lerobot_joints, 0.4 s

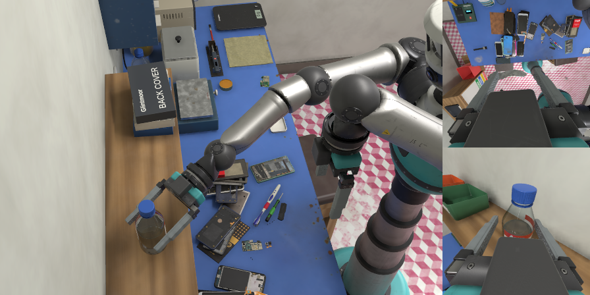R joints 102 -13 -141 34 -128 -4 -92, 705 165 73, 77 58 -27, 61 -80 2, 80. L joints -24 147 48 67 136 -113 23, 368 245 272, 0 0 -100, 0 -100 0, 80. Torso joints 368. Camera 627 729 1028, -9 -62 -78, -99 14 0
{"right_j1.pos": 101.7, "right_j2.pos": -12.9, "right_j3.pos": -141.0, "right_j4.pos": 33.6, "right_j5.pos": -127.7, "right_j6.pos": -3.8, "right_j7.pos": -91.6, "right_grip.pos": 100, "left_j1.pos": -23.9, "left_j2.pos": 146.7, "left_j3.pos": 48.2, "left_j4.pos": 67.3, "left_j5.pos": 136.2, "left_j6.pos": -113.0, "left_j7.pos": 23.3, "left_grip.pos": 100, "t1.pos": 368.4}

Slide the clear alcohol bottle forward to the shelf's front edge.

{"right_j1.pos": 101.8, "right_j2.pos": -12.6, "right_j3.pos": -140.5, "right_j4.pos": 33.8, "right_j5.pos": -127.8, "right_j6.pos": -3.6, "right_j7.pos": -92.0, "right_grip.pos": 36, "left_j1.pos": -23.9, "left_j2.pos": 146.7, "left_j3.pos": 48.2, "left_j4.pos": 67.3, "left_j5.pos": 136.2, "left_j6.pos": -113.0, "left_j7.pos": 23.3, "left_grip.pos": 100, "t1.pos": 368.4}
